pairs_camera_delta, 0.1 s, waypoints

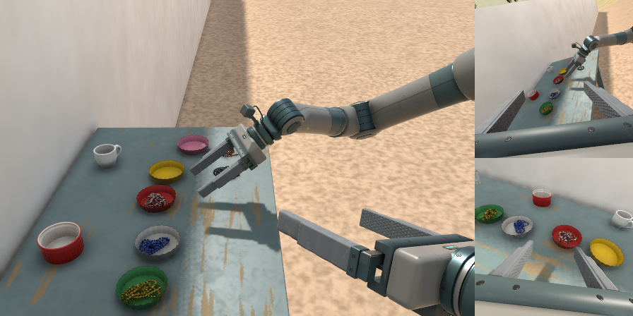R -92 54 1026, -80 59 8, -28 -49 83, 90. L 117 78 517, -51 -19 84, 85 5 53, 128. Camera 1472, -1 -86 -52

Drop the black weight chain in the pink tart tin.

R: position x=+16 y=-19 z=+32 rotation rx=+0.5 ry=+2.1 rz=+0.8 | L: position x=+0 y=+0 z=+0 rotation rx=-0.1 ry=+0.0 rz=+0.0
